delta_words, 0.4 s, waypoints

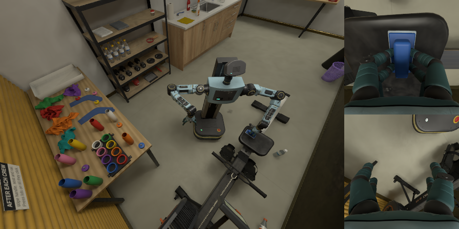R 121 1098 629, 0 100 0, 100 0 -5, 112, tips 19 -66 131, 19 66 131, -19 66 131, -19 -66 131. L 852 1358 621, -3 100 4, 71 -1 70, 23, tips 18 20 130, 19 -19 131, -19 -19 131, -19 20 131. Base. Camera 1869, -4 83 56, 100 5 0

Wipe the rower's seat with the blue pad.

R right 1 near 1 tipaway 0m500500500r500500500 L right 54 down 3 near 53 tipaway 0 close 14t500473487i500541473m500541471r500457471 B500500500
